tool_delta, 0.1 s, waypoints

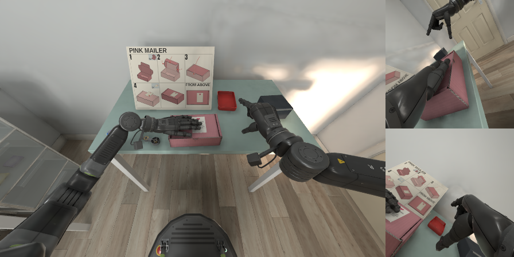R 181 330 331, -19 68 71, -15 -74 66, 71, tips 15 -12 123, 15 103 125, 6 44 74, -10 40 66, -22 39 60. L -53 475 337, 40 91 9, -89 41 -20, 29, tips 56 -104 74, 27 -143 97, 4 -153 102, -18 -143 100, -40 -123 85. Base. Head 0 42. Camera 1270, 0 77 63, 100 0 0

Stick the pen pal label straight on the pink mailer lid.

R500500499500500500501t500500500i500502499m500500500r500500500l500500500 L504512514500500499501t500500500i500499500m500499499r500498496l500499499 B500500500 E499498
